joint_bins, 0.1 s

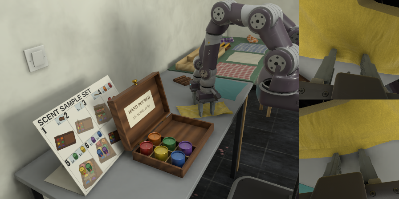R joints -24 49 24 83 2 24 -103, 443 -12 13, -1 1 -100, 81 59 0, 37. L joints -17 33 40 100 5 7 -37, 364 92 15, 0 -1 -100, -76 -64 1, 49. Torso joints 733. Base. Camera 16 1147 650, 49 -75 -45, -85 -52 -6

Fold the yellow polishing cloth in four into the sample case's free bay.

128 126 128 129 128 128 128 100 128 128 128 128 128 128 128 135 128 128 128 128
